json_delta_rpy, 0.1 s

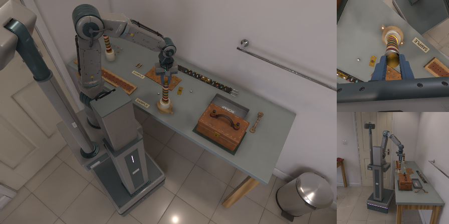R -46 -352 245, 0 1 -100, 51 86 0, 24. Base. Camera -650 170 1118, 42 -38 -82, -64 -77 3

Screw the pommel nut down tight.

{"arm": {"rotation": {"roll": 0.0, "pitch": 0.0, "yaw": -11.9}, "grip": 0.13}}
